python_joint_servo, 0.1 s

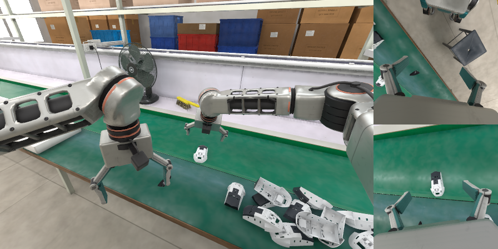R joints 107 40 -108 85 91 -80 108, 761 -341 143, 48 -19 -86, -51 -85 -10, 144. L joints 101 8 -80 94 -129 124 -137, 495 -17 213, 0 0 -100, 0 100 0, 144. Torso joints 222. Camera 167 -32 582, 82 -30 -49, -35 -94 0
right.servo_j([1.870, 0.691, -1.882, 1.486, 1.592, -1.402, 1.879])
right.gripper.move(0.144)
left.servo_j([1.767, 0.146, -1.402, 1.634, -2.250, 2.169, -2.398])
left.gripper.move(0.144)
torso.move(0.222)

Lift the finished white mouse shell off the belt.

right.servo_j([1.863, 0.679, -1.886, 1.472, 1.588, -1.404, 1.883])
right.gripper.move(0.104)
